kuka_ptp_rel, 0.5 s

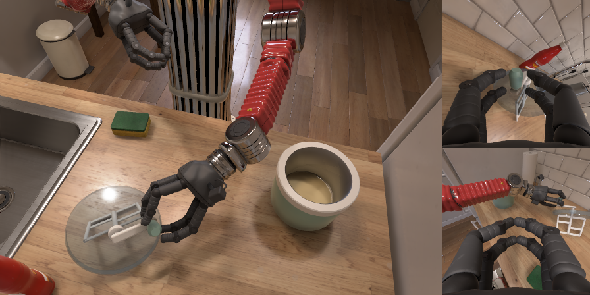R joints 21 22 -40 126 37 -61 89, 448 51 232, 47 75 -46, 85 -53 0, 0, tips 18 -9 142, 18 4 143, -18 7 143, -18 -6 143. L joints 37 11 -15 53 -105 35 -106, 758 144 108, 76 -56 -33, -20 -69 70, 34, tips 18 25 147, 18 -25 146, -18 -25 147, -18 25 146. Torso joints 631. Camera 926 296 632, -57 -12 -81, -24 97 3

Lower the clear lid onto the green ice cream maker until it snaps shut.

R: SET_thumb({thumb_x 0.0, thumb_y 30.1, thumb_z -18.2})
R: SET_index({index_x 0.0, index_y -39.0, index_z -32.6})
R: SET_middle({middle_x 0.0, middle_y -39.2, middle_z -30.5})
R: SET_ring({ring_x 0.0, ring_y 39.7, ring_z -31.5})
L: GRIP(26.1)
L: SET_thumb({thumb_x 0.0, thumb_y -5.2, thumb_z 0.0})
L: SET_index({index_x 0.0, index_y 4.4, index_z -0.1})
L: SET_middle({middle_x 0.0, middle_y 4.6, middle_z -0.1})
L: SET_ring({ring_x 0.0, ring_y -5.4, ring_z -0.1})
